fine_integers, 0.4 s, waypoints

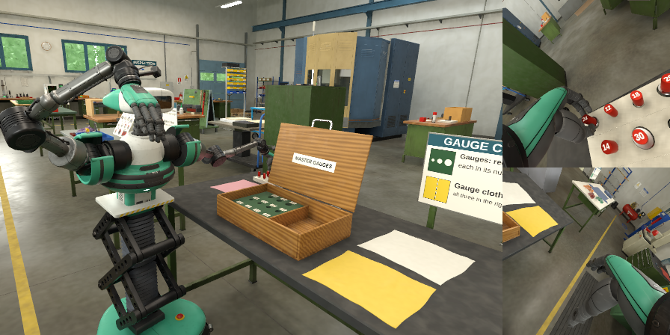R 470 -210 441, 0 0 -100, 100 0 0, 96, tips 15 -12 123, 21 106 124, 4 106 125, -13 107 122, -28 104 102. L 46 909 52, 1 0 -100, -8 -100 0, 21, tips 15 -29 125, 23 -66 125, 6 -65 125, -10 -40 66, -21 -39 60. Base. Camera 1242 -667 573, -64 73 -25, 75 66 3
46968,-21013,44114,-22210,-22210,9,9600,1494,-1202,12307,2112,10563,12425,394,10632,12533,-1255,10667,12163,-2815,10435,10223,4588,90912,5200,31385,-1184,141,2123,1519,-2901,12479,2338,-6595,12514,598,-6454,12537,-991,-4036,6608,-2144,-3933,5979,0,0,0

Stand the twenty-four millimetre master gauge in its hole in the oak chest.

46981,-21021,44109,-22210,-22210,6,9600,1492,-1200,12307,2112,10562,12425,393,10631,12533,-1256,10666,12164,-2816,10434,10224,4589,90917,5200,31385,-1184,141,1395,1516,-2943,12387,2338,-5946,12516,598,-5640,12539,-972,-4039,6652,-2147,-3957,5983,-14,-4,0
